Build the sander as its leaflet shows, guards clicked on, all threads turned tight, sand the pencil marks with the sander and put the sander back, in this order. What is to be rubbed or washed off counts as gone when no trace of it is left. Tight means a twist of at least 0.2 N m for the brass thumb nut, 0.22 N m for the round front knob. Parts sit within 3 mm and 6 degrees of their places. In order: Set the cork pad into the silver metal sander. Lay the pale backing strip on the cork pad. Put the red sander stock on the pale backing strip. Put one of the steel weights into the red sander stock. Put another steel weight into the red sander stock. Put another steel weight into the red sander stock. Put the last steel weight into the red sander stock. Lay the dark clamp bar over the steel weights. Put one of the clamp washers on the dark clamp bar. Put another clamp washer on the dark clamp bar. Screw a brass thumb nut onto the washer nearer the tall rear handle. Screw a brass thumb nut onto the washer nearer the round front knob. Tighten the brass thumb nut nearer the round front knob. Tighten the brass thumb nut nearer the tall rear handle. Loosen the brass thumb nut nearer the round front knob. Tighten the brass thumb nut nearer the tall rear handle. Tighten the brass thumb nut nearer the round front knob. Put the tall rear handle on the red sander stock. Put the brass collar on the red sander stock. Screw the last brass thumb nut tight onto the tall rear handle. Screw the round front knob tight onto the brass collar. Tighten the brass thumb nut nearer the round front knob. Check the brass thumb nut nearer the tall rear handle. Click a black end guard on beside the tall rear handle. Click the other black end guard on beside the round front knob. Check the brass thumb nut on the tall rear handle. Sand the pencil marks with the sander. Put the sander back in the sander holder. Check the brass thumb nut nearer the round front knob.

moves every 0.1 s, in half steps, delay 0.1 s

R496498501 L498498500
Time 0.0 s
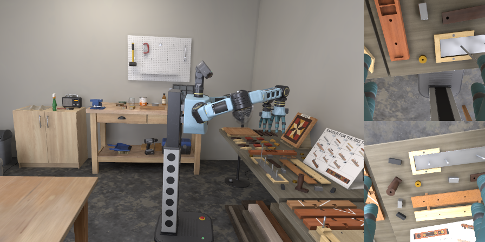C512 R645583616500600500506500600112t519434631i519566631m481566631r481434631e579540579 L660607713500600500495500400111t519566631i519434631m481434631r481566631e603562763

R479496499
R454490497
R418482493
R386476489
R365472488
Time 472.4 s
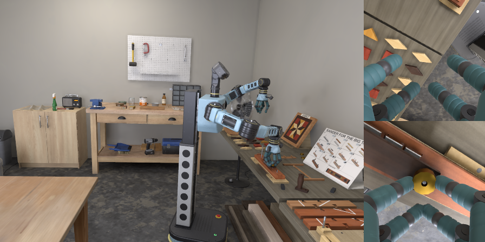C512 R651646633500600499557499418018t518483630i519517630m481503628r481493629e594579583 L658578735500600499417500445048t519532631i519468631m481487631r481512631e623548799

Ri498461473
Ri498461473
Ri498461473
R498498500500504500500i498461473
R498498500500506500500i498461473
R496498501500508500500i498461473
R496498501500510500500i498460473
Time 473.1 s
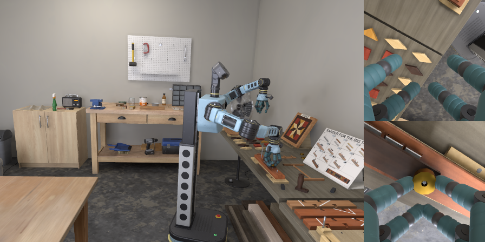C512 R651646634500600499556499417018t518483630i519517630m481503628r481493629e594579583 L658578735500600499417500445048t519532631i519468631m481487631r481513631e623548799

Ri498460473
Ri498460473
Ri498460473
R498498500500504500500i498460473
Ri498460473
Rt501525488i497460473
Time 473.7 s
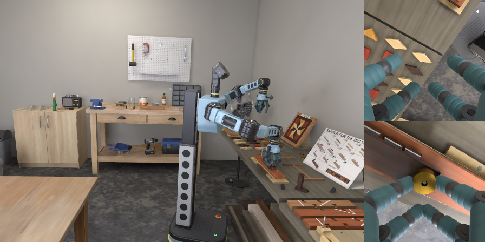C512 R650646634499600499554499416018t518483630i519517630m481503628r481493629e595579583 L658578735500600499417500445048t519532631i519468631m481487631r481512631e623548799

Ri497460473
R498500500501506498500i497460473
R496500501501508498500i497460473
R496498501500510500500i497460473
R496498501500510500500i497460473
Ri497460473
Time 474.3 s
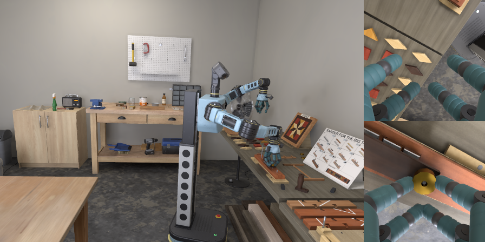C512 R650646634500600499551499414018t518483630i519517630m481503628r481493629e594579583 L658578735500600499417500445048t519532631i519468631m481487631r481513631e623548799

Ri497460473
Ri497460473
Ri497460473
Ri497460473
Rt501524488i498462474m500469475r500532476
Rt501512496i498479491m500484491r500517491
Rt500499500i500501500m500501500r500499500
Rt500498500i500502500m500502500r500498500
Rt500496500i500504500m500504500r500496500
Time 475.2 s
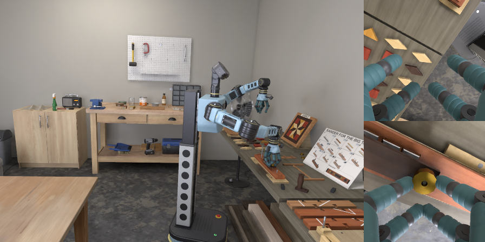C512 R650646634500600499549499413022t518481630i519520631m481505629r481491629e594579583 L658578735500600499417500445048t519532631i519468631m481487631r481512631e623548799

Rt500492500i500508500m500515501r500487501
Rt501491500i500509500m500517501r500486501
Rt501496500i500505500m500516501r500488501
Rt501500501i500499500m500510501r500493501
hold
